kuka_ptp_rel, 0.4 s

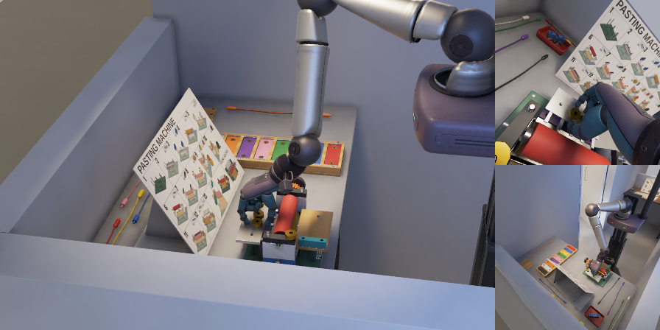R joints 21 85 29 104 19 -46 -44, 503 68 88, 0 0 -100, 100 0 0, 21, tips 15 21 124, 15 72 126, 6 43 74, -10 40 66, -21 39 59. Torso joints 971. Base. Camera 221 1437 1156, 18 -82 -54, -98 -20 -3

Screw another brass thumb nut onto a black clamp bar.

GRIP(12.9)
SET_thumb({thumb_x -0.1, thumb_y 5.7, thumb_z 0.2})
SET_index({index_x -0.5, index_y -8.6, index_z -0.4})
